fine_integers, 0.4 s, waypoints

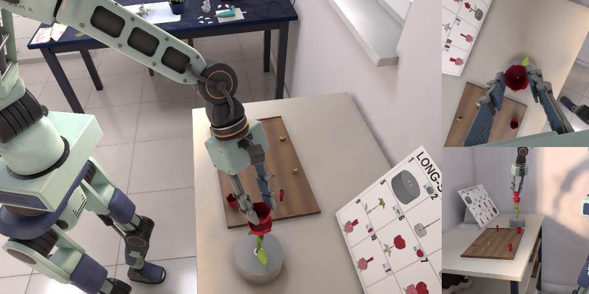R 586 -59 1058, 31 -23 -92, -58 -81 0, 38. Base. Camera 624 -424 1629, -19 66 -73, 98 20 -8
58572,-5944,105841,28246,-9041,5613,3776,0,0,0

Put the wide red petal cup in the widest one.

58569,-5942,105578,28245,-9037,5623,3248,-16,-8,0
